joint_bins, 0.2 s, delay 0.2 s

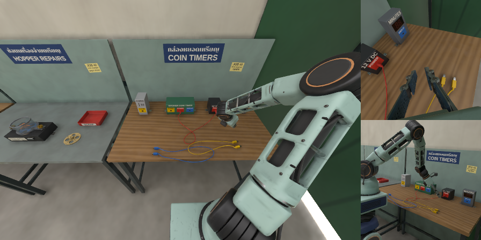R joints 51 44 48 119 -105 50 121, 551 -219 117, 39 -48 -78, -77 -64 1, 27. Torso joints 416. Base. Camera 1 133 705, 71 -1 -70, -2 -100 0

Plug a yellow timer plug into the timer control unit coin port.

115 142 121 124 132 159 166 51 128 128 128 128
